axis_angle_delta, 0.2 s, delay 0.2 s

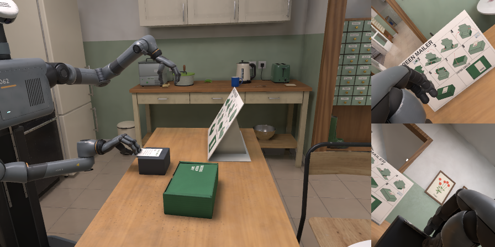R 507 167 81, 83 18 -53, 52 10 85, 3, tips 16 35 124, 24 55 125, 6 55 125, -13 52 122. L 506 532 323, 0 0 -100, -97 -26 0, 56, tips 17 -10 123, 27 -83 124, 6 -83 124, -16 -83 121. Base. Camera 1083 -732 522, -35 89 -30, 94 35 -3

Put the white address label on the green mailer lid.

right position: 0.1 0.0 -0.1; rotation: 0.22 0.96 -0.19 0.1; gripper: 0.0; thumb: 0.2 1.2 -0.5; index: -0.1 -1.1 -0.4; middle: 0.0 -0.7 -0.3; ring: 0.0 -0.4 -0.2
left position: 0.1 0.0 0.0; gripper: 5.6; thumb: 0.0 0.0 0.0; index: 0.0 -0.1 0.0; middle: 0.0 0.1 0.0; ring: 0.0 0.0 0.0
base: 0.0 0.0 0.0
